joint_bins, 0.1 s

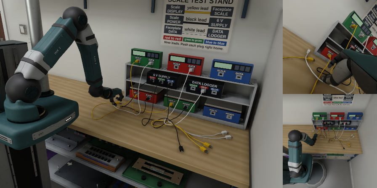R joints -81 39 130 -51 7, 126 536 62, -1 43 -90, 24 88 42, 17, tips 15 24 124, 15 70 126, 6 43 74. Torso joints 638. Base. Camera 741 -445 584, -39 84 -37, 89 44 5

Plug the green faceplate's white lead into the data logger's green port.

128 128 128 128 128 46 128 128 128 128 128 128 128 128 128 128 128 128 128
